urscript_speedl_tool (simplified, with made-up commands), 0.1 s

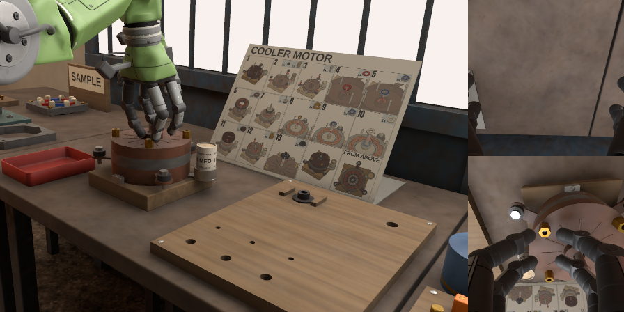R -126 195 752, 11 99 13, -75 0 66, 22, tips 18 -19 146, 18 20 146, -18 19 147, -18 -19 146. L -206 182 1109, 1 100 0, -78 0 62, 126, tips 19 86 139, 18 -86 139, -18 -86 139, -18 86 139. Base. Camera 307, 2 30 95, 100 -6 0

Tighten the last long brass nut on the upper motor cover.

right: speedl(in_tool([0.003, 0.034, 0.007, -0.34, 0.00, -2.04]), a=5)
right: rq_move(209)
right: set_thumb([0.000, 0.000, 0.000])
right: set_index([0.000, 0.000, 0.000])
right: set_middle([0.000, 0.000, 0.000])
right: set_ring([0.000, 0.000, 0.000])
left: speedl(in_tool([0.000, 0.000, 0.000, 0.00, 0.00, 0.00]), a=5)
left: rq_move(0)
left: set_thumb([0.000, 0.000, 0.000])
left: set_index([0.000, 0.000, 0.000])
left: set_middle([0.000, 0.000, 0.000])
left: set_ring([0.000, 0.000, 0.000])
set_base([0.000, 0.000, 0.00])
